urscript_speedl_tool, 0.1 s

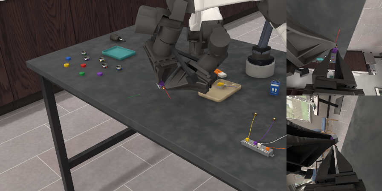R 38 489 969, -70 43 -57, 5 83 56, 7. L 18 475 978, -28 85 44, -88 -5 -47, 16. Camera 597, -3 47 88, 100 7 0

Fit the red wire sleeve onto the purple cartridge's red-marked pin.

speedl(in_tool([0.006, 0.016, -0.008, -0.04, 0.04, -0.01]), a=5) # right
rq_move(231) # right
speedl(in_tool([0.000, 0.000, 0.000, 0.00, 0.00, 0.00]), a=5) # left
rq_move(209) # left
